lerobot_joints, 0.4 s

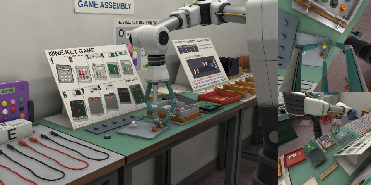R joints 104 17 -107 106 -85 77 91, 399 45 805, -5 -5 -100, -100 7 5, 19, tips 0 -16 199, 14 8 199, -13 8 199. Torso joints 266. Camera -253 887 1151, 65 -73 -22, -75 -67 1
{"j1.pos": 103.7, "j2.pos": 16.5, "j3.pos": -107.1, "j4.pos": 105.6, "j5.pos": -84.6, "j6.pos": 76.8, "j7.pos": 91.2, "grip.pos": 11, "thumb_x.pos": 0.0, "thumb_y.pos": -16.0, "thumb_z.pos": 199.5, "index_x.pos": 13.6, "index_y.pos": 7.8, "index_z.pos": 199.2, "middle_x.pos": -13.5, "middle_y.pos": 7.7, "middle_z.pos": 199.5, "t1.pos": 265.7}

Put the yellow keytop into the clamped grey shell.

{"j1.pos": 103.7, "j2.pos": 16.6, "j3.pos": -107.1, "j4.pos": 105.6, "j5.pos": -84.6, "j6.pos": 76.8, "j7.pos": 91.2, "grip.pos": 0, "thumb_x.pos": 0.0, "thumb_y.pos": -7.0, "thumb_z.pos": 199.6, "index_x.pos": 6.9, "index_y.pos": 4.3, "index_z.pos": 199.3, "middle_x.pos": -6.7, "middle_y.pos": 3.3, "middle_z.pos": 199.6, "t1.pos": 265.7}
